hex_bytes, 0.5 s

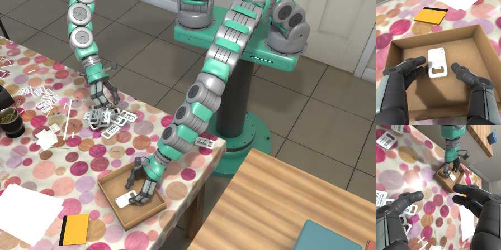R -254 934 890, 41 68 -61, -23 -57 -79, 52, tips 0 -36 132, 12 34 133, -12 34 133. L -181 1094 650, -63 66 -41, -42 16 89, 51, tips 0 34 146, 12 -32 146, -12 -35 147. Camera 1879, 0 76 65, 100 0 0

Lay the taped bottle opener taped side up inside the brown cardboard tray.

80080080080080080094C8008008008008008008008008008E07CC66E800800800962800800800800800800800800800
